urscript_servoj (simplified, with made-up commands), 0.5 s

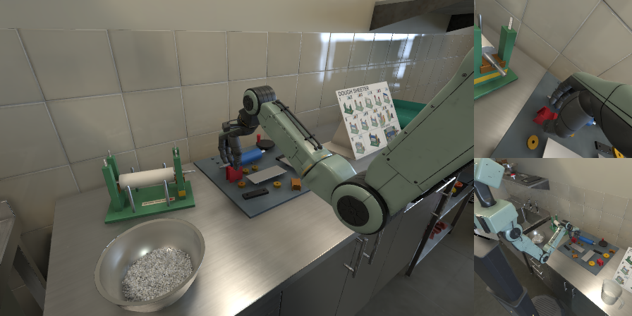R joints 17 17 102 -2 -83 3, 655 -163 83, 0 0 -100, 93 -36 0, 41, tips 19 26 149, 27 86 150, 5 86 150, -16 87 146. Torso joints 750. Base. Camera 209 378 448, 55 -71 -45, -79 -61 -2
servoj([0.2960, 0.3033, 1.7815, -0.0394, -1.4408, 0.0606])
rq_move(165)
set_thumb([0.019, 0.026, 0.149])
set_index([0.027, 0.086, 0.150])
set_middle([0.005, 0.086, 0.150])
set_ring([-0.016, 0.087, 0.146])
set_torso([0.750])
set_base([0.000, 0.000, 0.0000])

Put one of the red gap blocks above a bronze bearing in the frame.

servoj([0.2940, 0.2849, 1.7428, -0.0412, -1.3831, 0.0643])
rq_move(164)
set_thumb([0.020, 0.026, 0.149])
set_ring([-0.016, 0.088, 0.146])
set_base([0.000, 0.000, 0.0004])
